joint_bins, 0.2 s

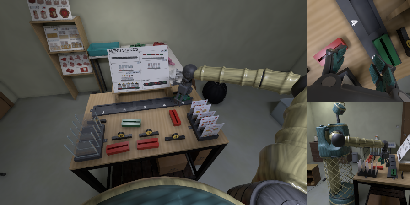R joints 98 69 71 107 90 73 5, 695 -421 61, 6 7 -100, 53 -84 -3, 75. Torso joints 692. Base. Head -19 44. Camera 127 -28 678, 68 -23 -69, -32 -95 0

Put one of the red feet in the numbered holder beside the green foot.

127 128 130 140 120 136 195 171 129 128 128 128 128 128
